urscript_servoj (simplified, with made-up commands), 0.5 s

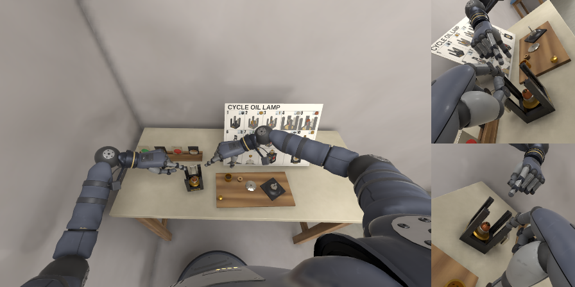R joints 42 46 -65 86 120 -49 -81, 482 -117 103, 2 37 -93, 5 93 37, 71, tips 15 -12 123, 15 105 124, 6 43 74, -10 40 66, -21 39 60. L joints 21 19 -16 86 79 -83 -72, 488 86 119, 1 -37 -93, -1 93 -37, 0, tips 32 -78 95, 29 -110 121, 5 -40 64, -10 -38 59, -22 -37 55. Torso joints 842. Camera 124 -17 708, 61 -14 -78, -22 -97 0
right: servoj([0.7394, 0.8081, -1.1424, 1.5049, 2.0893, -0.8604, -1.4163])
right: rq_move(66)
right: set_thumb([0.015, -0.012, 0.123])
right: set_index([0.015, 0.105, 0.124])
right: set_middle([0.006, 0.043, 0.074])
right: set_ring([-0.010, 0.040, 0.066])
right: set_little([-0.021, 0.039, 0.060])
left: servoj([0.3657, 0.3253, -0.2847, 1.5097, 1.3851, -1.4532, -1.2533])
left: rq_move(255)
left: set_thumb([0.032, -0.078, 0.095])
left: set_index([0.029, -0.110, 0.121])
left: set_middle([0.005, -0.040, 0.064])
left: set_ring([-0.010, -0.038, 0.059])
left: set_little([-0.022, -0.037, 0.055])
set_torso([0.842])

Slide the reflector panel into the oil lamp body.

right: servoj([0.7472, 0.8117, -1.1594, 1.5320, 2.0523, -0.7512, -1.2491])
right: rq_move(119)
right: set_thumb([0.015, 0.000, 0.124])
right: set_index([0.015, 0.087, 0.125])
right: set_ring([-0.010, 0.040, 0.065])
right: set_little([-0.021, 0.038, 0.059])
left: servoj([0.3712, 0.3331, -0.2796, 1.5549, 1.3235, -1.3996, -1.2138])
left: set_thumb([0.033, -0.078, 0.094])
left: set_middle([0.005, -0.040, 0.065])
left: set_ring([-0.010, -0.037, 0.059])
